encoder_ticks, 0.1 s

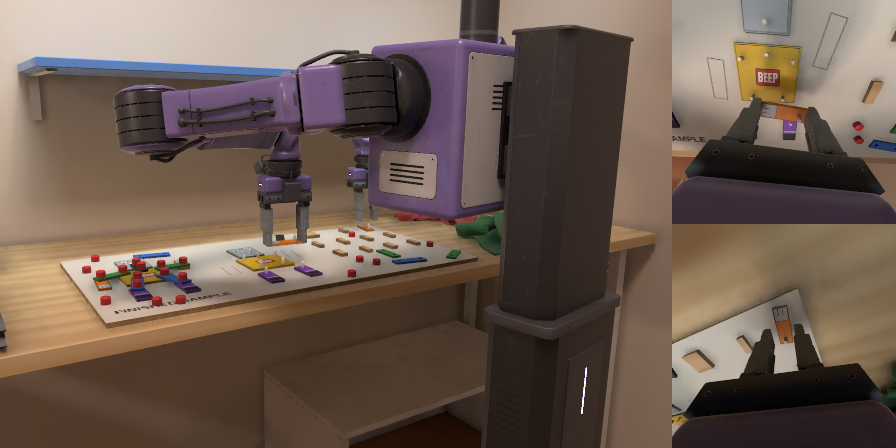R joints 119 38 36 95 -47 -66 -102, 532 -254 46, 0 0 -100, -38 -93 0, 30. L joints 81 49 89 125 47 105 27, 384 127 66, 0 0 -100, -29 -96 0, 61. Torso joints 717. Base. Camera -518 834 321, 72 -67 -19, -68 -73 1
3405,2479,2462,3123,1508,1296,889,30,2966,2606,3058,3475,2588,3240,2353,61,717,0,0,2048

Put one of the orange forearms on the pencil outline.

3405,2478,2462,3123,1508,1296,889,30,2919,2660,3111,3465,2561,3271,2594,51,717,0,0,2048
